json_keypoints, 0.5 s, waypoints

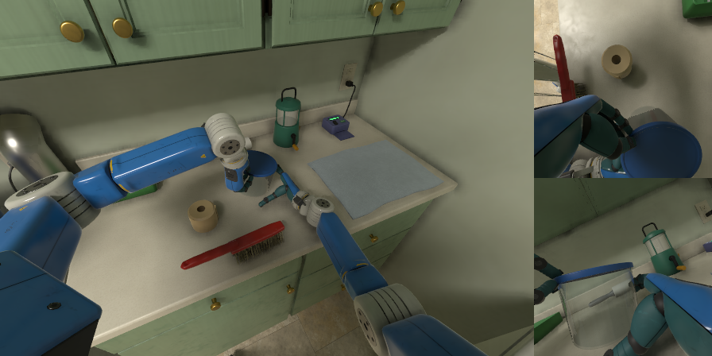R 673 133 36, -1 97 -26, 96 7 26, 96, tips 16 -31 112, 21 124 112, 4 124 113. L 610 161 134, 79 -22 -58, 55 -16 82, 4, tips 18 -36 124, 23 -55 125, 4 -55 124. Base. Camera 136 16 589, 71 13 -69, 18 -98 0
{"right": {"points": [674.1, 16.8, 66.7, 617.4, 128.4, 21.0, 729.1, 137.1, 50.9], "thumb": [15.6, -30.7, 111.7], "index": [21.3, 124.3, 112.1], "middle": [4.2, 124.5, 113.3]}, "left": {"points": [515.8, 187.4, 203.4, 616.8, 158.9, 144.1, 603.7, 162.6, 124.7], "thumb": [18.2, -36.3, 123.8], "index": [23.2, -55.4, 124.9], "middle": [3.8, -54.5, 123.6]}, "base": [0.0, 0.0, 0.000]}

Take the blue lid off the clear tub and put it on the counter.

{"right": {"points": [674.0, 16.7, 66.8, 617.3, 128.4, 21.1, 729.1, 137.1, 51.1], "thumb": [15.2, -30.8, 111.4], "index": [21.2, 124.4, 111.7], "middle": [4.3, 124.5, 113.3]}, "left": {"points": [503.9, 188.3, 183.4, 607.6, 156.0, 131.4, 597.6, 157.9, 114.2], "thumb": [19.5, -57.4, 115.5], "index": [20.3, -40.4, 118.3], "middle": [4.1, -50.9, 122.2]}, "base": [0.0, -0.2, 0.000]}
